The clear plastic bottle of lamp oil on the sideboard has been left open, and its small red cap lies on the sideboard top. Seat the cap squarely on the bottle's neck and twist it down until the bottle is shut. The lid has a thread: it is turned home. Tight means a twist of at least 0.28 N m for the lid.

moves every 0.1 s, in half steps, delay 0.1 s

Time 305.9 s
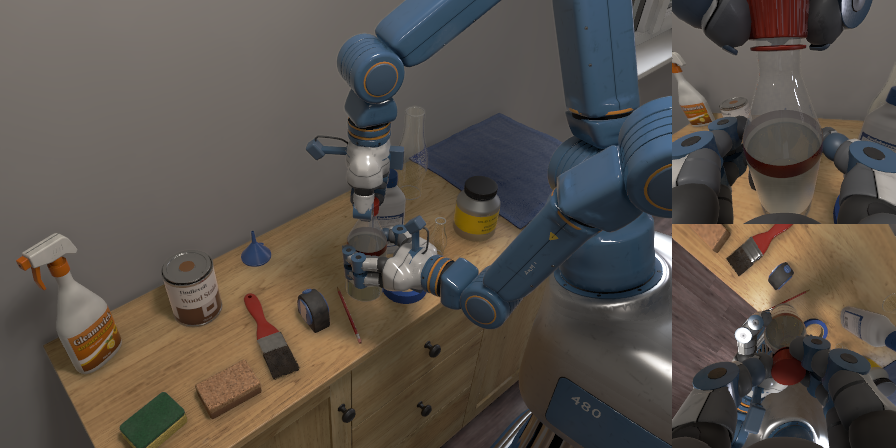C540 R515637422500600500516500599017t500480614i519514616m488524618e581549443 L515662422422513561562502578056t500540615i517461618m486460617e590586373

R503498500498484501500t501505498i490500500m494487494
R503498500500494500500t501505497 Lm500514496
Rt501505498i492500500m497488495
Rt501505498m497489495
Rt501505498
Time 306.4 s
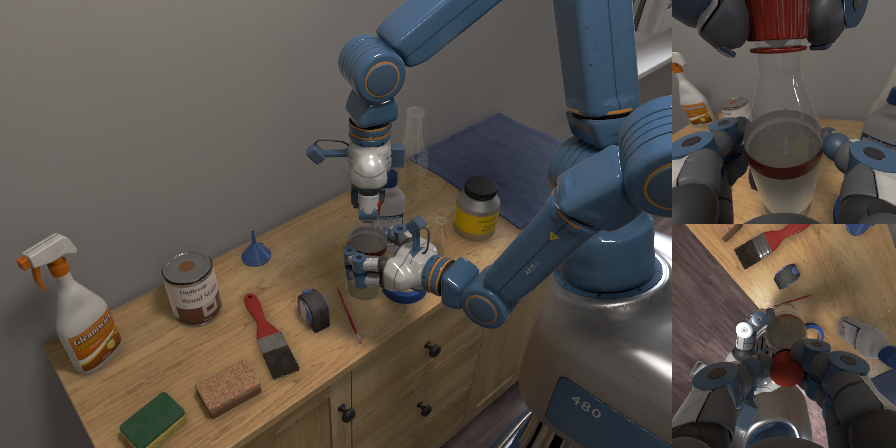C540 R515638422500600500504500600018t500478615i517515617m485523618e581549444 L515662422422513561562502579056t500540616i516462617m485461617e590586373

Rt501505498i493501500m497490496 Lt500491499i498509498m500510498
Rt501505498 Lt500497500i499503500m500504500
Rt501505498 Lt500501500i500499500m500499500
Rt501505498i494501500 Li500499500m500499500
Rt501505498m498490496 Lt500501500i500498500m500498500
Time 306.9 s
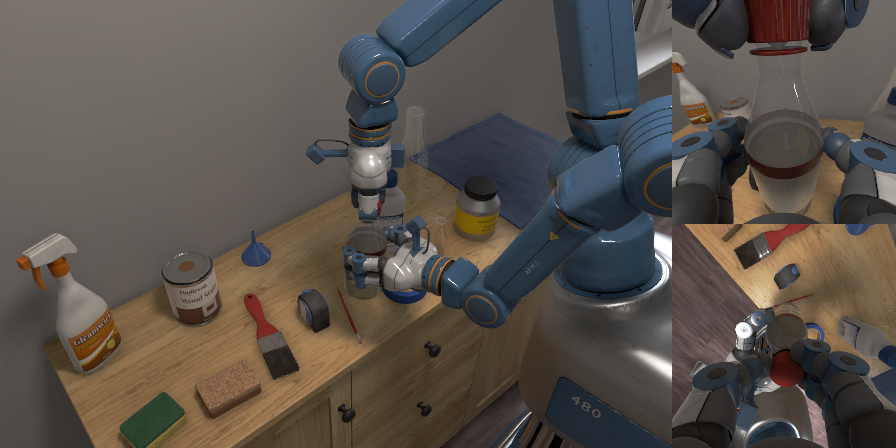C540 R515638422500600500505500600018t500478615i515516617m483522618e581549444 L515662422422513561561502579061t500543616i516460618m485459618e590586373

R500496500500500500500t501505498m500491496 Lt500502500i500498500m500498500
Lt500505500i500493500m500495500
Lt500512500i499489500m500489499
R503498500t501505497i497498499m503491496 Lt500513500i499489500
Lt500507500
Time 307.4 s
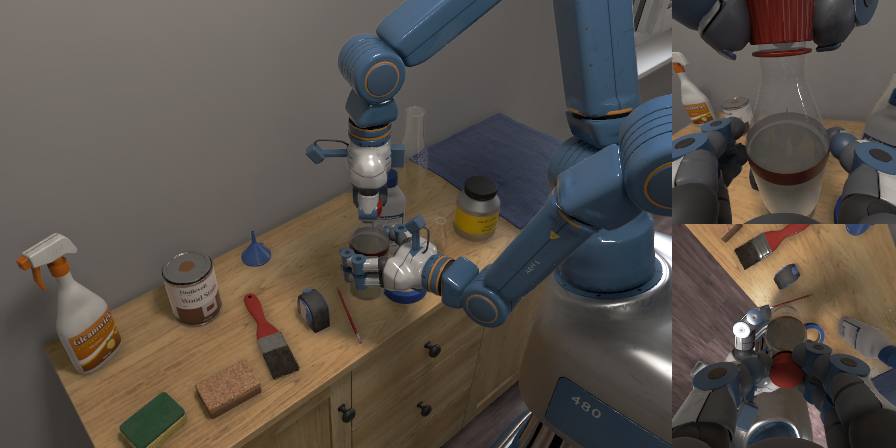C540 R515638422500600500505500600018t500478615i513517617m480521617e581549444 L515661422421513560561501579075t500550616i516453618m485452618e591586373

Rt501505498m505492496
hold
R500496500 Lt500499500
hold
Rm506492496
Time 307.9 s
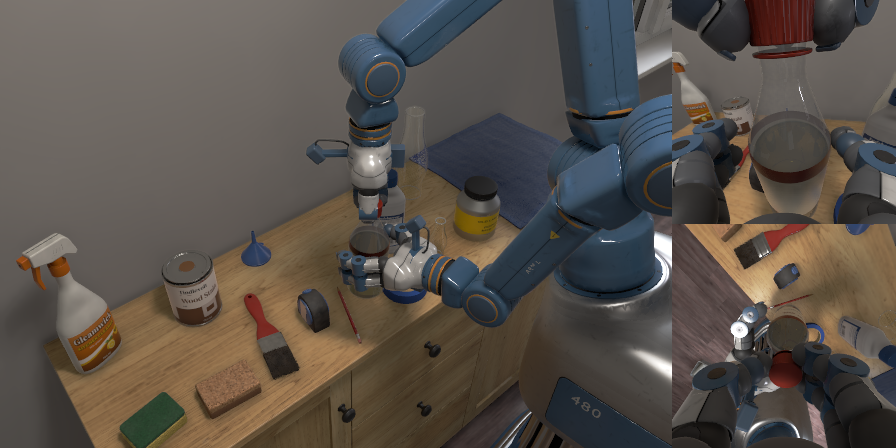C540 R515638422500600500505500600018t500478616i513517617m481521617e581549444 L515662422421513560561501579085t500555616i515448618m485447617e591586373

hold
L503498498
L516496488
R498496504 L532494477
R492496523 L543492467e511478485
